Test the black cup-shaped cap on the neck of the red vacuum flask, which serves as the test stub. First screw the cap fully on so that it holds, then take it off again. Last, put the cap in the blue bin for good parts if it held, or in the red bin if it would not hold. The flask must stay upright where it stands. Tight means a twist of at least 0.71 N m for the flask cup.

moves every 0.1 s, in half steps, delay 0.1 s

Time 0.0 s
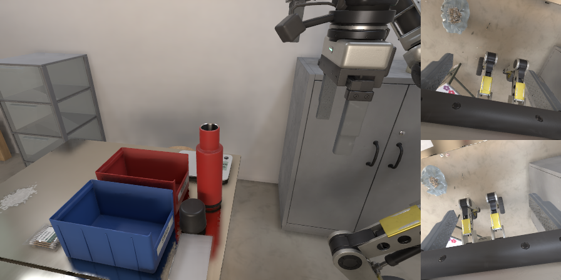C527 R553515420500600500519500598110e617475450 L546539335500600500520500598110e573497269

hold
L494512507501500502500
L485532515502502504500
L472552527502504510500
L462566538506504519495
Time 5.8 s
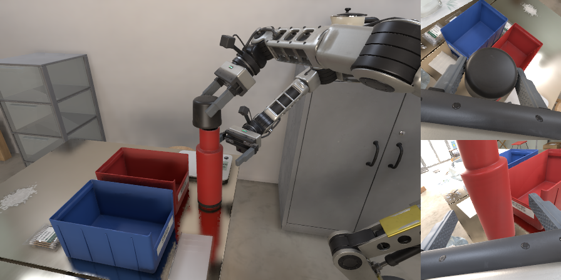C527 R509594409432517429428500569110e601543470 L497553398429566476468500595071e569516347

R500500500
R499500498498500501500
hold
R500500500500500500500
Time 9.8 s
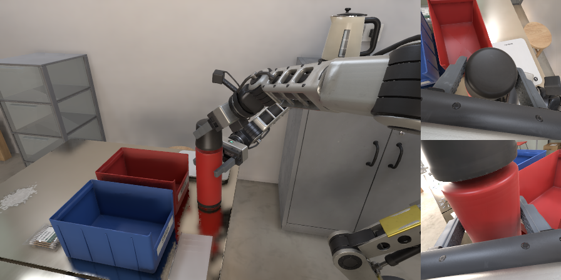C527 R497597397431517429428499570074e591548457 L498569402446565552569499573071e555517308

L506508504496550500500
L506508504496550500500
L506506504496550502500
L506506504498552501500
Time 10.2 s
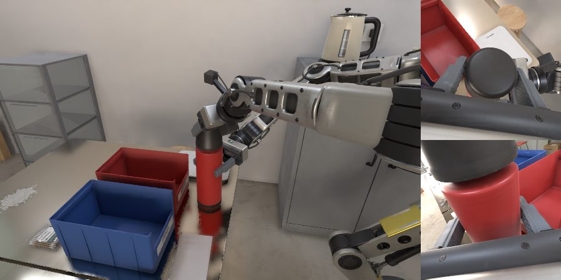C527 R497597397431517429428499570074e591548457 L499569403468566568590499543071e553526304

L505506502498552501500
L507506501498550501500
L507506501499546503500
L507506501499540503500
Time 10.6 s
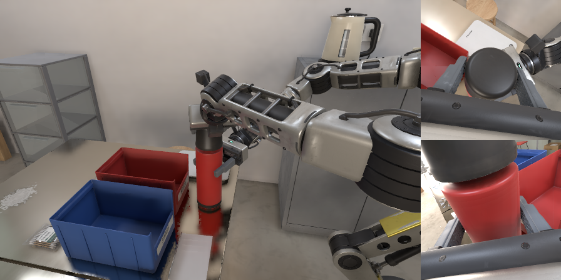C527 R497597397431517429428499569074e591548457 L500570403494565575600499509071e553536310

L505506502498534501500
L503506503498528501500
L503506503499516503500
L503506501499506503500
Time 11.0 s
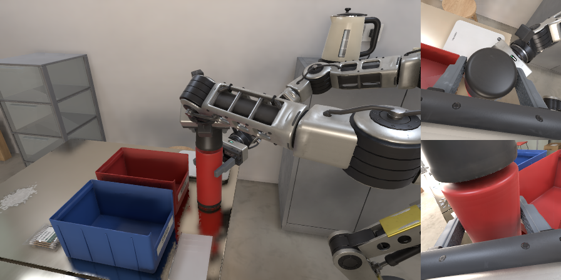C527 R497597397431517429428499570074e591548457 L501570403508566575600499490071e555536320

R497500499499500498500 L503506501
hold
hold
L500500500500500500500
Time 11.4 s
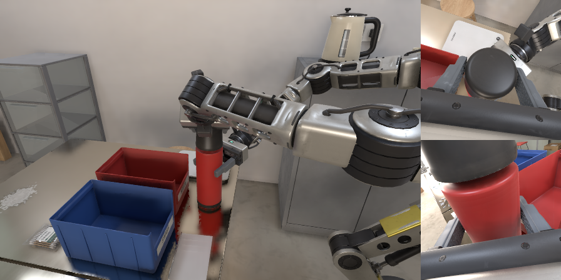C527 R497597397431517429428499569074e591548457 L501570403508566575599499490071e555536320

hold
hold
hold
L500500500500500500500
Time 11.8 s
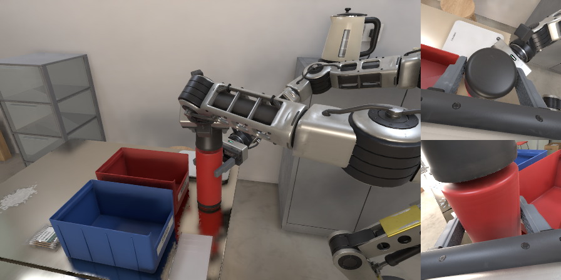C527 R497597396432517429428499569074e591548457 L500570403508566575600499490071e555536320

hold
hold
hold
hold
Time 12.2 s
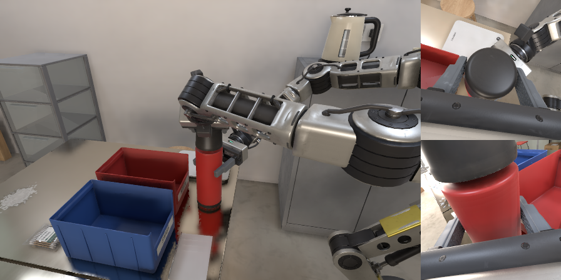C527 R497597396432517429428499569074e590548457 L500570403508566575600499490071e555536320

L500500500500500500521
hold
hold
hold
L498500501499492503500
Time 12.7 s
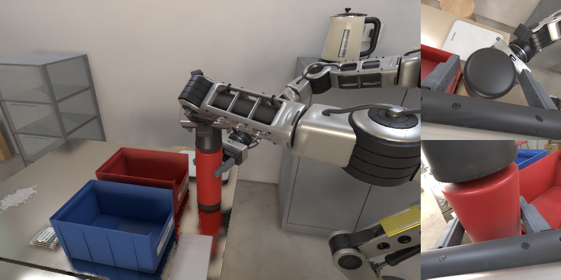C527 R497597396431517429428500569074e590548457 L501570403508566575599499490092e555536320

L498500501499476503500
L496502500498456501500
L496500500500440500500
Re500500500 L496498502500438500500e499444451
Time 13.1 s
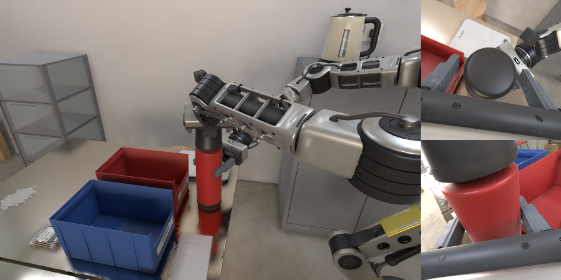C527 R497597396431517429428500570074e590548457 L500570403494567574600500508092e553536310

L497500499502444499500
L495500498502448499500
R500500500 L497500497501450497500
L497500499499448498500e506460526
